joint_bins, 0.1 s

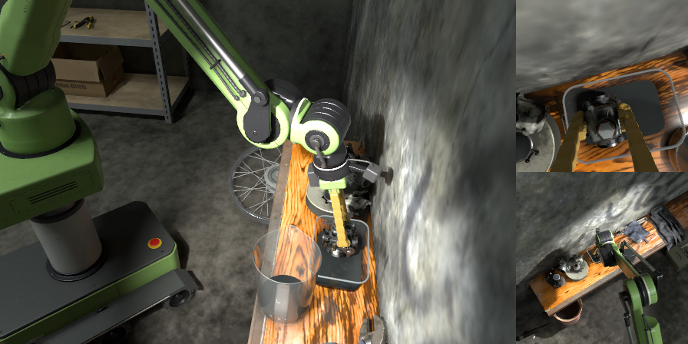R joints 60 41 135 4 75 -12, 467 -697 72, 17 -19 -97, -75 -66 -1, 42. Torso joints 70. Camera -10 -1048 691, 46 62 -63, 81 -59 0

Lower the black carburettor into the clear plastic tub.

128 129 128 128 128 128 163 128
